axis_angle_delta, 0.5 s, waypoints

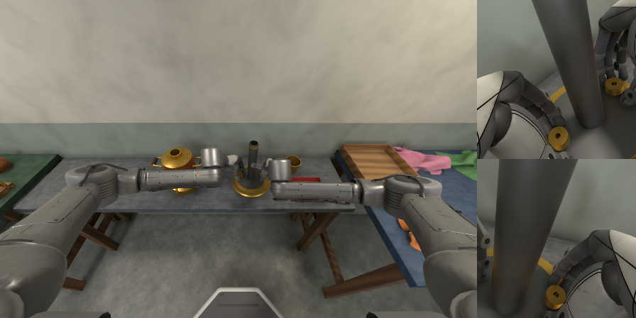R 634 -115 52, 9 23 -97, 94 -34 0, 30, tips 15 29 134, 25 75 135, 6 75 135, -11 71 132. L 635 -5 54, -10 -25 -96, -94 35 1, 30, tips 15 -29 134, 25 -75 135, 6 -75 135, -11 -72 131. Base. Head 0 46. Camera 136 0 684, 69 0 -72, 0 -100 0

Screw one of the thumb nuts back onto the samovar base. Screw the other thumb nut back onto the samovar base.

right position: 0.1 -0.3 0.1; rotation: 0.02 0.01 1.00 53.8; gripper: 3.1; thumb: 0.0 -0.2 0.0; index: 0.0 0.0 0.1; middle: 0.0 -0.1 0.0; ring: 0.0 0.3 0.0
left position: 0.1 -0.4 0.0; rotation: 0.00 -0.01 1.00 53.6; gripper: 3.0; thumb: 0.0 0.1 0.0; index: 0.0 0.1 0.0; middle: 0.1 0.1 0.0; ring: 0.0 -0.2 0.0
base: 0.0 0.0 0.0
